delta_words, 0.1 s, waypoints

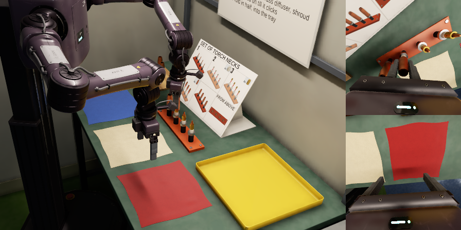R -61 809 1052, 0 100 0, 41 0 -91, 110. L 45 858 1412, -1 100 0, -18 0 -98, 27. Base. Camera 970, 2 54 84, 100 -3 0

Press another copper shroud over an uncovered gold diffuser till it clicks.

R right 0 tipaway 0 L down 6 near 1 tipaway 0 close 3 B501500500
